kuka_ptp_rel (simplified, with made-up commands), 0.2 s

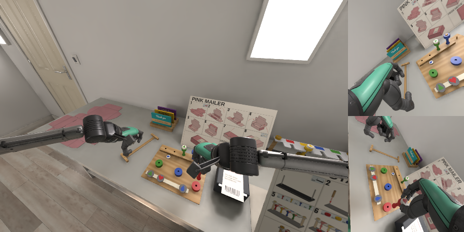R joints 84 50 -92 135 45 -70 65, 377 -42 166, 0 0 -100, 89 46 0, 14, tips 15 30 124, 24 58 125, 6 60 125, -10 43 56, -22 42 51. L joints 88 81 -98 129 53 -52 48, 437 240 152, 1 1 -100, -97 23 0, 28, tips 16 -17 106, 16 -77 108, 7 -43 74, -10 -40 66, -21 -39 60. Torso joints 298. Base. Head 9 31. Camera 121 13 570, 80 13 -58, 15 -99 -1

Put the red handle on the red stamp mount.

R: PTP_REL {A1 -0.98, A2 -0.32, A3 -0.79, A4 0.11, A5 -2.67, A6 -0.09, A7 1.07}
R: GRIP(0.2)
L: GRIP(28.1)
